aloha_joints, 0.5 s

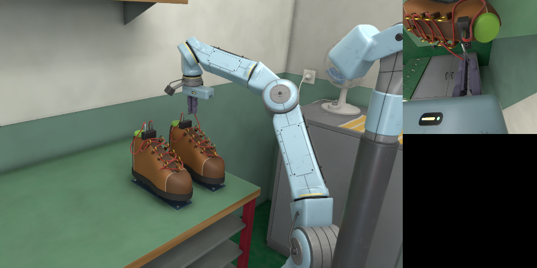R joints -144 -39 -114 57 -86 127 52, 605 -81 226, 2 -8 -100, 99 13 1, 5. Torso joints 340. Base. Camera -193 708 563, 64 -68 -36, -71 -70 5
[-2.511, -0.675, -1.989, 0.998, -1.496, 2.224, 0.906, 0.06, 0.340, 0.000, 0.000, 0.000]

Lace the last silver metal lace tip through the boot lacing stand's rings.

[-2.527, -0.600, -1.888, 1.001, -1.501, 2.128, 0.220, 0.00, 0.340, 0.000, 0.000, 0.000]
